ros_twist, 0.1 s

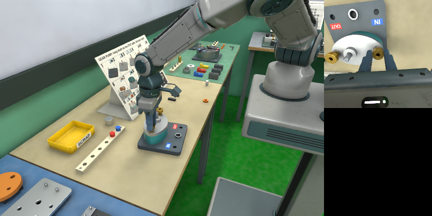R 463 274 99, 0 0 -100, -14 99 0, 26. Base. Camera 177 831 550, 34 -78 -52, -92 -40 0

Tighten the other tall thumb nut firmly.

twist: {linear: {x: 0.000, y: 0.000, z: 0.000}, angular: {x: 0.00, y: 0.00, z: -0.59}}
gripper: {position: 0.018}
cmd_vel: {linear: {x: 0.000, y: 0.000}, angular: {z: 0.00}}
